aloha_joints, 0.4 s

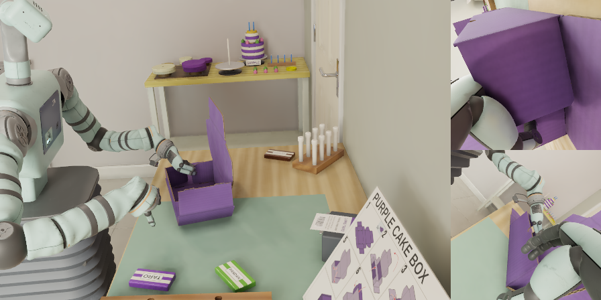R joints 20 69 -24 119 128 -59 -46, 378 -189 889, 8 34 -94, 8 93 35, 56, tips 13 5 105, 18 73 105, 4 74 105. L joints 16 33 -28 119 36 -47 -43, 491 117 845, 84 6 -54, -10 99 -5, 0, tips 14 -30 91, 16 -42 92, 5 -38 53. Torso joints 231. Base. Camera 552 -1316 1533, 2 92 -40, 100 -6 -8
[0.273, 0.582, -0.488, 2.086, 0.628, -0.818, -0.757, 0.00, 0.014, -0.030, 0.091, 0.016, -0.042, 0.092, 0.005, -0.038, 0.053, 0.352, 1.204, -0.422, 2.080, 2.232, -1.024, -0.803, 0.69, 0.013, 0.005, 0.105, 0.018, 0.073, 0.105, 0.004, 0.074, 0.105, 0.231, 0.000, 0.000, 0.000]

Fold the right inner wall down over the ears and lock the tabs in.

[0.272, 0.580, -0.491, 2.073, 0.620, -0.803, -0.767, 0.00, 0.017, -0.045, 0.083, 0.020, -0.027, 0.080, 0.005, -0.038, 0.053, 0.411, 1.070, -0.343, 1.662, 2.624, -1.288, -1.031, 0.70, 0.013, 0.005, 0.105, 0.018, 0.073, 0.105, 0.004, 0.074, 0.105, 0.230, 0.000, 0.000, 0.000]
